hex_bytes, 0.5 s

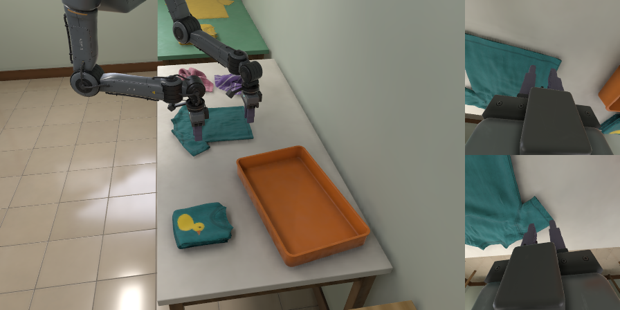R -132 851 1171, 0 100 1, 23 0 -97, 28. L 73 852 1298, 0 100 0, 22 1 -97, 28. Base. Camera 933, 0 63 78, 100 0 0

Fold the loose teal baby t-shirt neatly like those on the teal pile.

800800800800800800B27800800800800800800B3987591F690
